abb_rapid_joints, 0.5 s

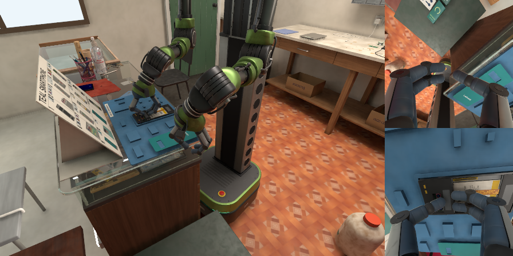R joints -31 -1 98 -32 -66 -130, 488 -43 18, 7 -1 -100, -97 24 -7, 10, tips 0 -14 130, 12 13 131, -12 13 131. L joints 17 10 93 40 -95 103, 535 286 57, 0 0 -100, 41 -91 0, 13, tips 0 16 130, 12 -14 131, -12 -14 131. Torso joints 787. Base. Camera 862 657 501, -54 -60 -59, -73 69 -3
T_ROB_R: MoveAbsJ [-31.4,-0.7,97.5,-32.4,-66.4,-129.5], vmax, fine, tool0;
T_ROB_R: g_MoveTo 10.1;
T_ROB_R: Set_thumb [0.0,-14.4,130.1];
T_ROB_R: Set_index [11.5,12.7,130.8];
T_ROB_R: Set_middle [-11.5,12.8,130.6];
T_ROB_L: MoveAbsJ [17.0,9.7,92.5,40.0,-94.8,103.1], vmax, fine, tool0;
T_ROB_L: g_MoveTo 12.7;
T_ROB_L: Set_thumb [0.0,15.6,129.6];
T_ROB_L: Set_index [11.5,-14.2,130.7];
T_ROB_L: Set_middle [-11.5,-14.2,130.7];
Set_torso [787.1];
Set_base [0.0,0.0,0.0];

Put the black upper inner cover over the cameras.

T_ROB_R: MoveAbsJ [-32.6,0.0,96.3,-34.6,-67.3,-128.9], vmax, fine, tool0;
T_ROB_R: g_MoveTo 0.0;
T_ROB_R: Set_thumb [0.0,-12.2,129.2];
T_ROB_R: Set_index [11.5,10.8,130.5];
T_ROB_R: Set_middle [-11.5,10.6,129.8];
T_ROB_L: g_MoveTo 12.2;
T_ROB_L: Set_thumb [0.0,15.7,130.0];
T_ROB_L: Set_index [11.5,-14.2,130.8];
T_ROB_L: Set_middle [-11.5,-13.9,130.6];
Set_base [0.1,-0.1,0.0];
